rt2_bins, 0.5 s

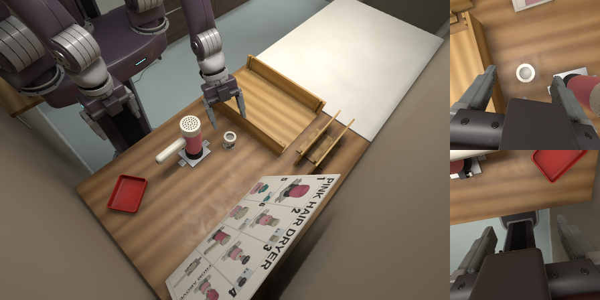R 314 -119 1052, 0 -1 -100, 0 -100 1, 94. L 487 134 998, 47 -7 -88, -41 -90 -16, 85. Base. Camera 752 -204 1551, -31 39 -87, 73 68 5

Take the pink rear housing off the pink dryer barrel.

0 128 128 128 128 128 128 0 120 113 169 146 158 86 26 128 128 128
